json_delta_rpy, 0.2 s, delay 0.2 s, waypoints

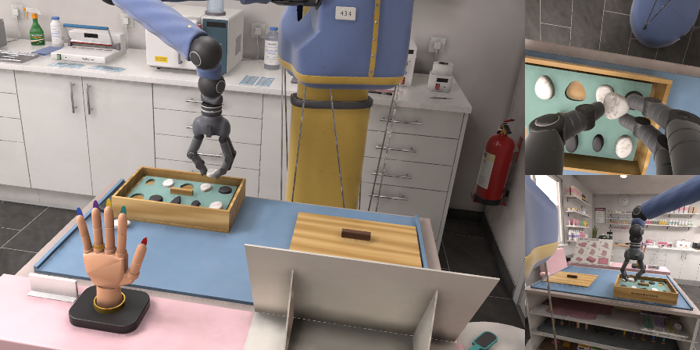R 455 -495 962, 0 0 -100, 17 99 0, 25, tips 0 -22 176, 15 30 178, -15 20 177. Base. Camera 1942 -504 1629, -90 10 -42, 9 99 5

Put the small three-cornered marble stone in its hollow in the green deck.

{"arm": {"position": {"x": -5.3, "y": -26.9, "z": -3.4}, "rotation": {"roll": -0.1, "pitch": -0.1, "yaw": -18.2}, "grip": 0.07, "thumb": {"thumb_x": 0.0, "thumb_y": 20.2, "thumb_z": -8.4}, "index": {"index_x": 0.0, "index_y": -18.4, "index_z": -5.5}, "middle": {"middle_x": 0.0, "middle_y": -13.4, "middle_z": -4.9}}}
